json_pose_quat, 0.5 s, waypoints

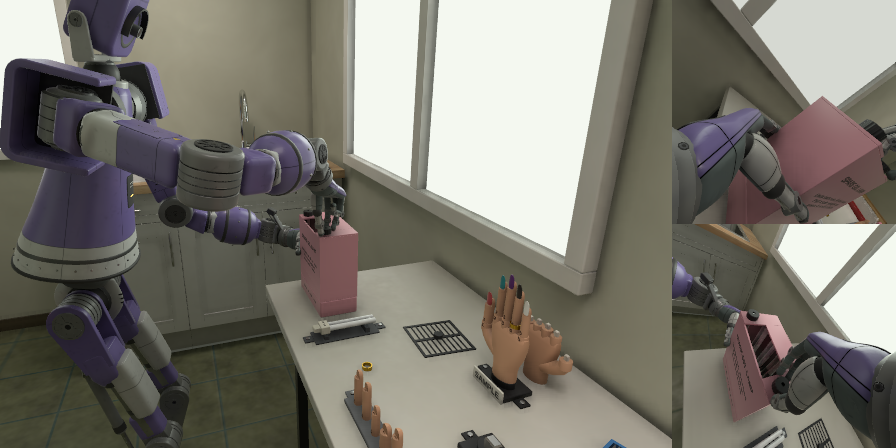R 488 -53 238, 0 -1 -100, 60 80 -1, 29, tips 15 25 125, 24 69 125, 5 69 125, -10 41 59. L 493 111 113, 15 -98 -8, -99 -15 0, 96, tips 14 14 122, 21 -106 124, 4 -99 126, -13 -100 122. Base. Camera 336 -1073 607, 16 93 -33, 99 -17 0
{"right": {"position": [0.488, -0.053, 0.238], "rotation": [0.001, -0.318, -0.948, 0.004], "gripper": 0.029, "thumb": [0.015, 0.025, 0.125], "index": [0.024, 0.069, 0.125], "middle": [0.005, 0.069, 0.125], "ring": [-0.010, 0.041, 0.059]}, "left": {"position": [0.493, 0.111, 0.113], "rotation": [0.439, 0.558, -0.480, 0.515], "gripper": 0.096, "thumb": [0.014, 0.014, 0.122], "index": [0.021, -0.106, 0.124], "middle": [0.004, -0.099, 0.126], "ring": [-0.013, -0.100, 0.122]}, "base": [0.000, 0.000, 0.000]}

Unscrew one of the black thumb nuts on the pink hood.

{"right": {"position": [0.490, -0.054, 0.240], "rotation": [-0.001, -0.532, -0.847, -0.002], "thumb": [0.015, 0.024, 0.125], "index": [0.023, 0.070, 0.125], "middle": [0.006, 0.069, 0.125], "ring": [-0.010, 0.041, 0.066]}, "left": {"rotation": [0.438, 0.563, -0.481, 0.510], "gripper": 0.087, "thumb": [0.015, -0.013, 0.127], "index": [0.020, -0.095, 0.128], "middle": [0.004, -0.089, 0.126], "ring": [-0.013, -0.095, 0.123]}}
